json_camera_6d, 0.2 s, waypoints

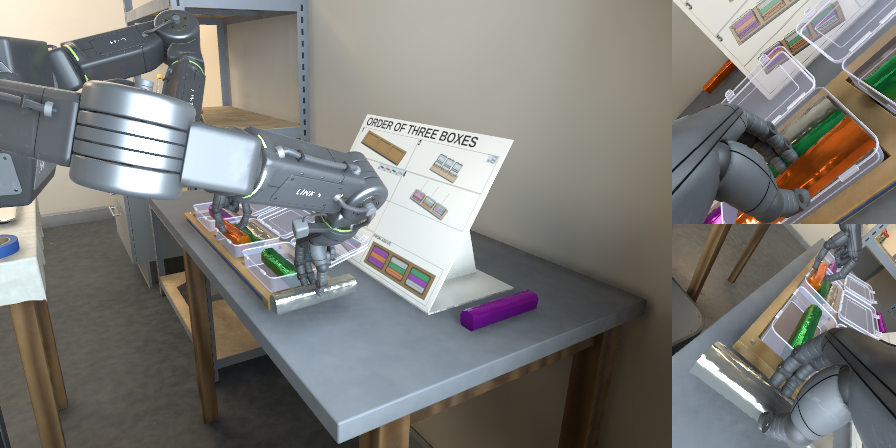R -35 93 785, 0 95 32, -50 -27 82, 22, tips 13 20 104, 20 55 105, 5 55 105, -8 33 53, -18 33 48. L -212 5 1039, -1 95 31, -87 15 -48, 22, tips 13 -19 104, 20 -54 105, 5 -54 106, -8 -36 47, -18 -35 43. Base. Camera 391, -1 -95 -32
{"right": {"position": [-0.035, 0.093, 0.785], "rotation": [-0.864, 0.164, -0.476, -0.504, -0.274, 0.819], "gripper": 0.022, "thumb": [0.013, 0.020, 0.104], "index": [0.020, 0.055, 0.105], "middle": [0.005, 0.055, 0.105], "ring": [-0.008, 0.033, 0.053], "little": [-0.018, 0.033, 0.048]}, "left": {"position": [-0.212, 0.005, 1.039], "rotation": [0.499, 0.275, -0.822, -0.867, 0.152, -0.475], "gripper": 0.022, "thumb": [0.013, -0.019, 0.104], "index": [0.020, -0.054, 0.105], "middle": [0.005, -0.054, 0.106], "ring": [-0.008, -0.036, 0.047], "little": [-0.018, -0.035, 0.043]}, "base": [0.000, 0.000, 0.000]}

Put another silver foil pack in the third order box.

{"right": {"position": [-0.036, 0.078, 0.780], "rotation": [-0.863, 0.163, -0.478, -0.505, -0.275, 0.818], "gripper": 0.007, "thumb": [0.014, 0.035, 0.100], "index": [0.019, 0.046, 0.103], "middle": [0.005, 0.047, 0.103], "ring": [-0.008, 0.034, 0.052], "little": [-0.017, 0.033, 0.047]}, "left": {"position": [-0.213, 0.005, 1.039], "rotation": [0.499, 0.275, -0.822, -0.866, 0.152, -0.476], "gripper": 0.008, "thumb": [0.015, -0.035, 0.100], "index": [0.019, -0.046, 0.103], "middle": [0.005, -0.046, 0.103], "ring": [-0.008, -0.036, 0.047], "little": [-0.018, -0.035, 0.043]}, "base": [0.000, 0.000, 0.000]}
